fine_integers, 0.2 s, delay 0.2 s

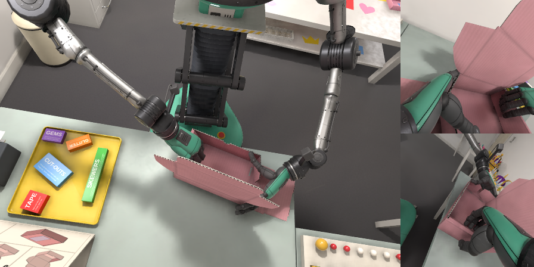R 403 -58 802, 0 0 -100, 31 95 0, 35, tips 15 22 125, 21 72 126, 4 72 125, -12 72 122, -27 74 109. L 484 110 812, -22 -90 -38, -97 18 15, 96, tips 18 37 105, 24 -129 110, 4 -141 113, -16 -136 106, -35 -120 90. Base. Camera 680 -75 1524, -43 7 -90, -6 99 10
40327,-5762,80167,4972,31001,-43,3491,1500,2199,12472,2093,7220,12551,395,7159,12477,-1243,7249,12173,-2735,7417,10905,48368,11021,81243,13809,-15023,7559,9600,1800,3717,10542,2396,-12887,11030,421,-14105,11260,-1622,-13612,10577,-3544,-11963,8997,0,0,0

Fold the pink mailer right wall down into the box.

40401,-5927,79617,4982,31102,-827,2888,1505,2985,12473,2094,7322,12541,395,7210,12577,-1242,6720,12174,-2735,6757,10906,48171,10999,80682,13745,-15087,7649,9600,1027,3596,10578,2401,-12756,11156,420,-14087,11273,-1630,-13607,10583,-3859,-11944,9014,-2,-1,0
